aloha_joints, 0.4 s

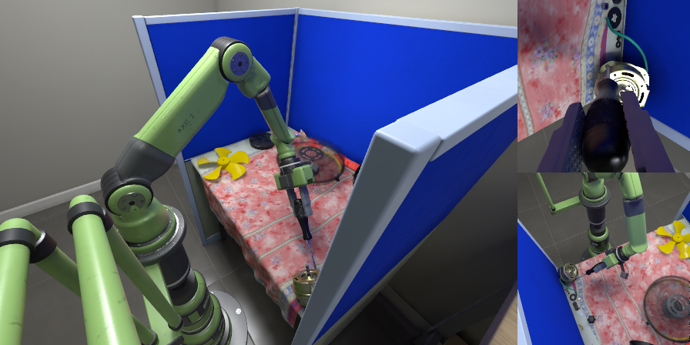R joints -1 47 105 -73 66 -165, 374 -153 143, -15 -69 -71, 26 -72 64, 31. Camera 47 -410 646, 42 63 -65, 83 -56 0
[-0.020, 0.816, 1.839, -1.277, 1.156, -2.882, 0.30]

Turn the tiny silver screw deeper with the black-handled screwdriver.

[-0.021, 0.821, 1.847, -1.310, 1.164, -2.297, 0.00]
